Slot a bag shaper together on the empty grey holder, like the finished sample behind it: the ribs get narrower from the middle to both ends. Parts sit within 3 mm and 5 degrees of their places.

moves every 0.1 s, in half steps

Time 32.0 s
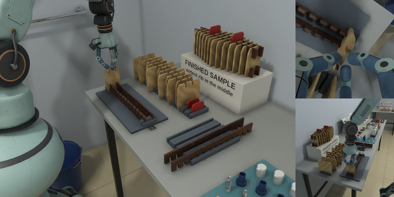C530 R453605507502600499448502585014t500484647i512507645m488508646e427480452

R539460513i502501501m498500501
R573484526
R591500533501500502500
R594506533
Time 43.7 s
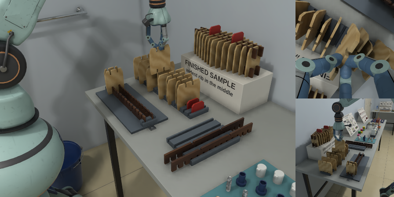C530 R504580494502600500448501585001t500488646i506505644m495505645e444483443

R417448499
R403472507
R398490513498500501500
R397498516
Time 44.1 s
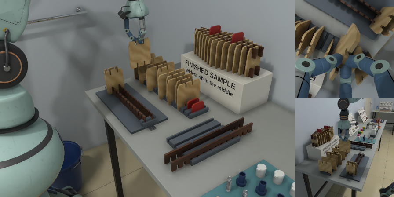C530 R483575496502600499448502585001t500488646i506505644m495505645e431474438

R400504516498500501500
R405522513
R415544506498498501500
R439570498
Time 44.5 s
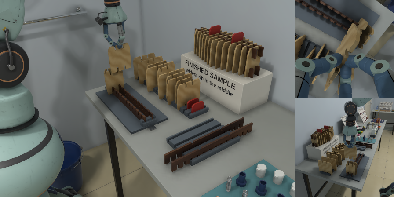C530 R463582498502600498447503585001t500488646i506505644m495505645e423471437

R465584493
R481576491
R487556492
R492530496
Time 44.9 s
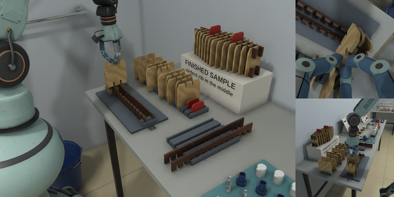C530 R459597496502600498447503585001t500488646i506505644m495505645e426474442

hold
hold
hold
R502514499
R503528500501502502500
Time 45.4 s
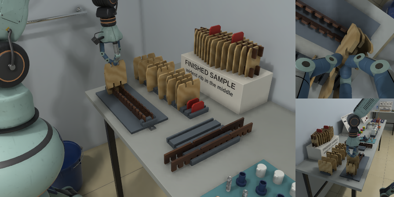C530 R459598496502600498447502585001t500488646i506505644m495505645e426475443

R501532502
R500528500
R500524500
R500520500
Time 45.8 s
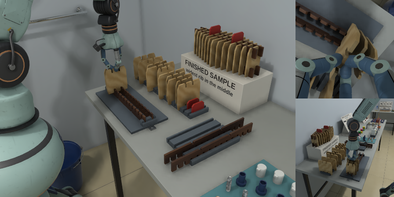C530 R459605496501600499448502585001t500488646i506505644m495505645e429478447

R502516499
R500512497
R502506499
hold
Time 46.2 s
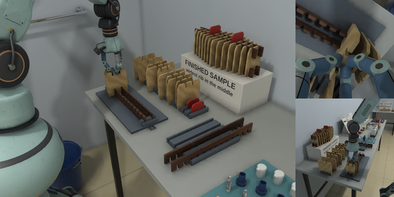C530 R459607496501600499448502585001t500488646i506505644m495505645e430479448

R500500500
hold
Rt500515492i484489488m517489487
Rt500505498i494496497m506496497
Rt500499500i501500500m499500500
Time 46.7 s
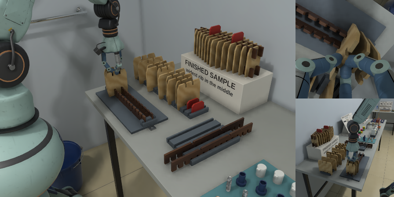C530 R459607496501600499448502585002t500488646i506505645m495505645e430479448

Rt500497500i502502500m497502500
Ri502501499
Rt500499499
hold
hold
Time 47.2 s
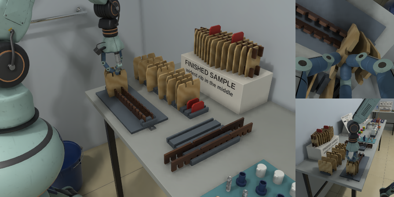C530 R459607496501600499448502585008t500484646i508506644m492507645e430479448

R500496500
R501474502i503501501m496501500
R508454504t500500501i504502502m495502501
R537460517501500502500i505502502m495501501
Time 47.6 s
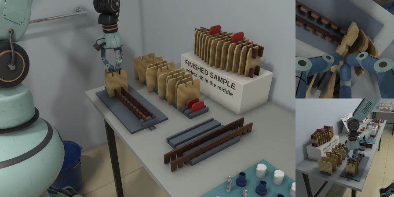C530 R460602497501600499448502585012t500484646i510507645m489507645e428477445

R568482532t500499501m497501501
R585500542
R588506542m499500501
R587508540502500499500
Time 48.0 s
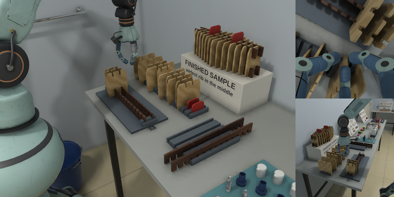C530 R477600504500600499448501585016t500484647i514508646m486508646e436483450

R587506540
R587506540
R584508540
R566506533
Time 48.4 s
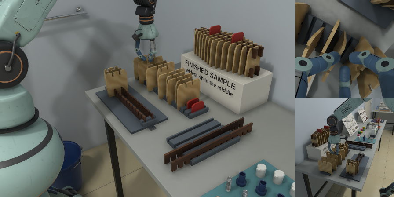C530 R494601512500600500448500585016t500484647i514508646m486508647e446495457

R547504523
R523502511
R508502504
hold
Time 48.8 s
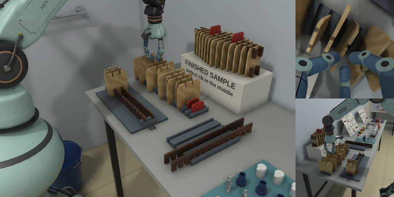C530 R502602516500600500448500585016t500484647i514508646m486508647e450500459

hold
R500512500
R500526500
R499532498
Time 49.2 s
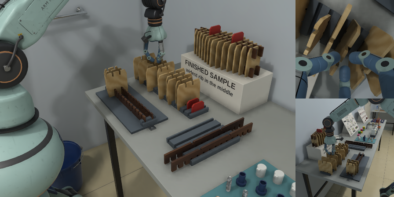C530 R502606516501600500448500585016t500484647i514508646m486508647e450501460

R499528498
R500516500
hold
hold
Rt500505500i497498500m505497500
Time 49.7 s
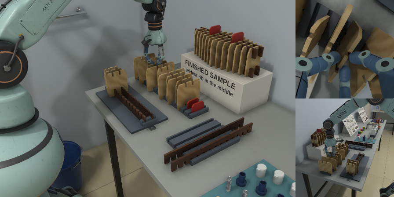C530 R502609516501600500448500585016t500484647i514508646m486508647e451502461

hold
Rt500505500i496498500m505497500
Rt500500499i496498500m501499499
Rt500500499i496497500
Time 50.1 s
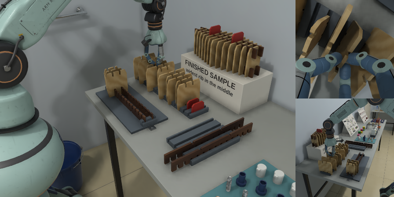C530 R502608516501600500448500585009t500487647i510507647m490507647e451502461

Ri496497500
Ri496497500
Rt500504498i496497497m504497498
Rt500513494i487491490m514491491
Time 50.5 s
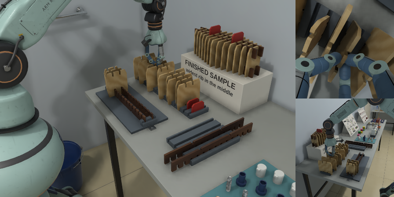C530 R502608516501600500448500585005t500486647i506505646m491505646e451502461

Rt500520489i479486483m522487484
R500496500t500521487i479486482m522486483
R497470500m522486483
R495440496t500520488i479486483
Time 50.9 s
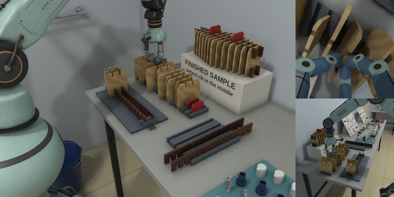C530 R502604516501600500448500585001t500488646i505504645m494504644e450501460

R483416490i478486482
R471406481
R462402476
R455412473
